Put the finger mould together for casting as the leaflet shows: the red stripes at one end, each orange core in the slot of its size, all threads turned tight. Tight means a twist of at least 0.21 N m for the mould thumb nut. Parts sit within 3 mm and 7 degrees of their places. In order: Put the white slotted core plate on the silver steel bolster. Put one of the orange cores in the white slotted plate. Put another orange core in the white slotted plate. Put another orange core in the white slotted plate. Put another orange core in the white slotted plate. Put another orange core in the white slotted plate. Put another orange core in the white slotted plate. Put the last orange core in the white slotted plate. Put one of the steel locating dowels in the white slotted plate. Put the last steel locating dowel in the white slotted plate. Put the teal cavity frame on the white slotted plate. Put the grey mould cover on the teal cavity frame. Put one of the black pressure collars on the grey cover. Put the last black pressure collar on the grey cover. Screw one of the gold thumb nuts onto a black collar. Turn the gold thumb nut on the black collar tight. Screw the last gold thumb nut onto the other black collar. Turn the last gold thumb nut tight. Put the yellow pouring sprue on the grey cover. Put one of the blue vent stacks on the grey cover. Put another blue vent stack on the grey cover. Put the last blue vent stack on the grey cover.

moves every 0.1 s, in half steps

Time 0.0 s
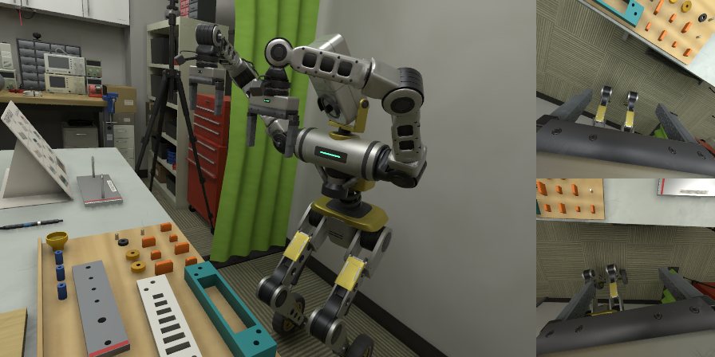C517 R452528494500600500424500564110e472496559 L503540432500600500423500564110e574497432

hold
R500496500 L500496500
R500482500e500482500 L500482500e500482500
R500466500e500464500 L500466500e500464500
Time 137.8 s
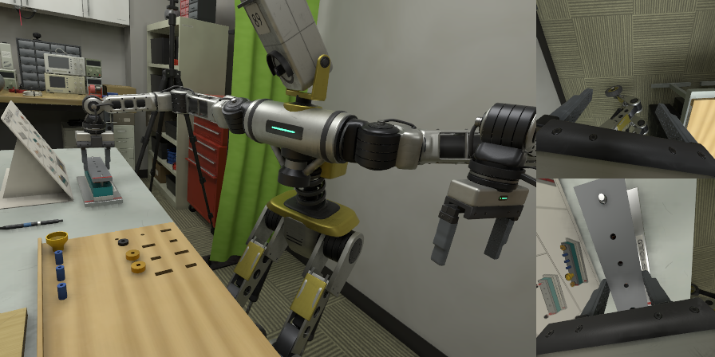C517 R358589508500600500582500558056e421526541 L588560362500600500406500467110e637519414

R500510500
R500508500
R500508500
R500510500
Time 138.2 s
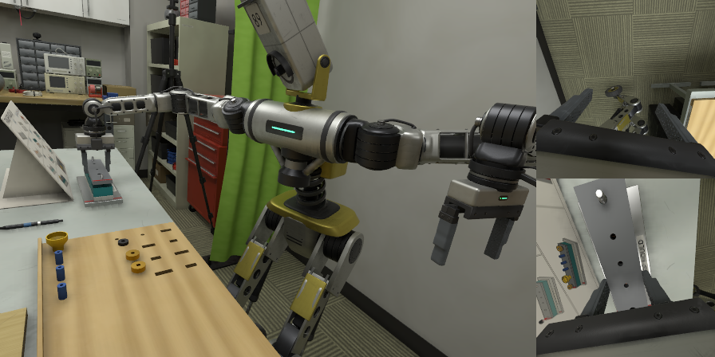C517 R358591508500600500582500558056e421526541 L588560362500600500406500467110e637519414

R500510500
R500510500
hold
R502502499
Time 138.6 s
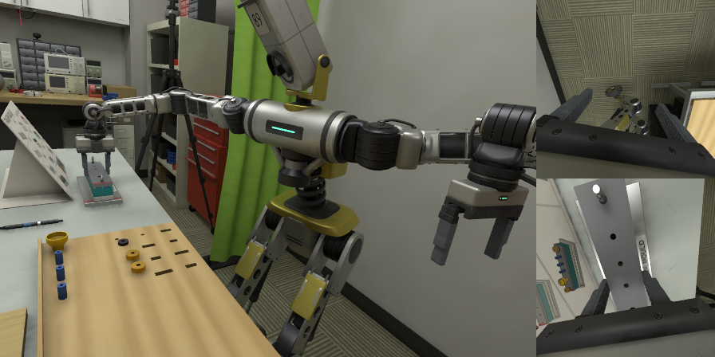C517 R358594508500600500582500558056e421526541 L588560362500600500406500467110e637519414

hold
hold
hold
R500500500500500500510
hold
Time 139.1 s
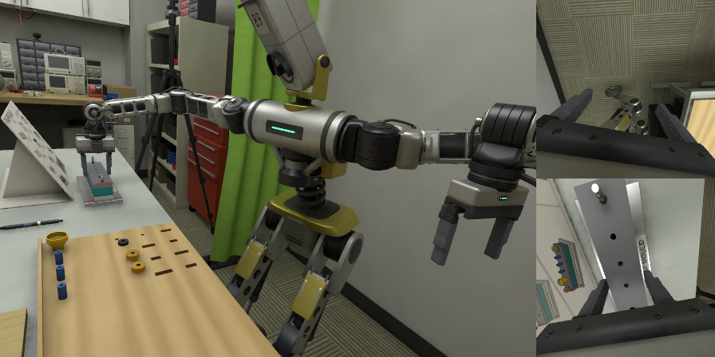C517 R358594508500600500582500558066e421526541 L588560362500600500406500467110e637519414

hold
hold
R500490500
R501472498
R515462479
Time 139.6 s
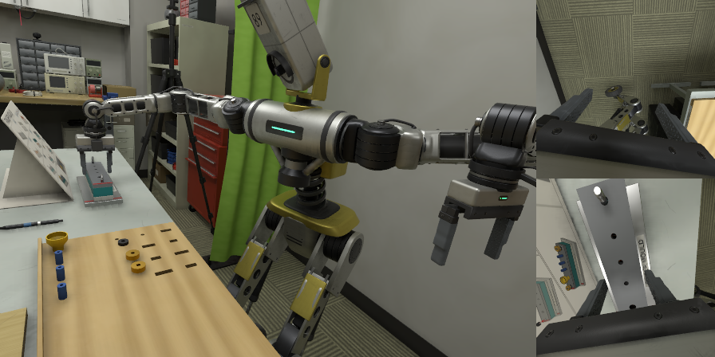C517 R358591508500600500582500558066e421526541 L588560362500600500406500467110e637519414

R536464450
R554478426500500500474
R562494413
R565508408
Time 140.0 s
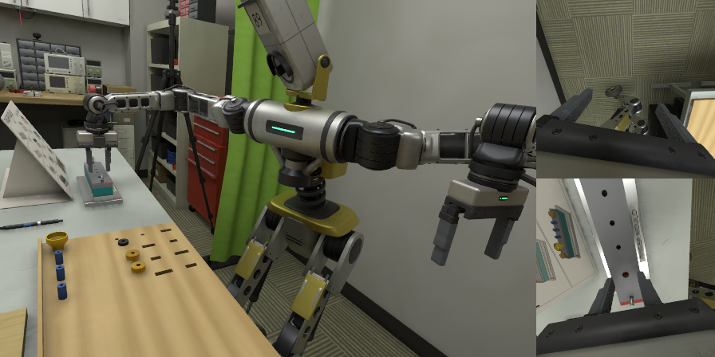C517 R368586494500600500582500558040e422525542 L588560362500600500406500467110e637519414

R565514408
R565514408
R565514408
R565516408
